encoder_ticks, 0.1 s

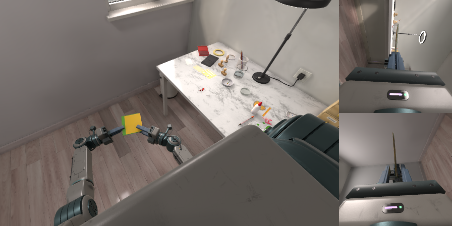R joints -9 -4 89 -79 36 161, 546 -96 737, 83 56 -1, 0 0 -100, 30. L joints 26 -4 45 87 -88 161, 598 -14 735, -1 -100 0, 0 0 100, 2. Torso joints 733. Camera 117 -37 1435, 51 -30 -81, -50 -86 0
1940,2007,3057,1154,2452,3884,30,2339,2004,2562,3041,1050,3877,2,733

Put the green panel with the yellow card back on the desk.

1888,1946,3091,1203,2357,3783,30,2339,2004,2561,3041,1050,3876,0,733
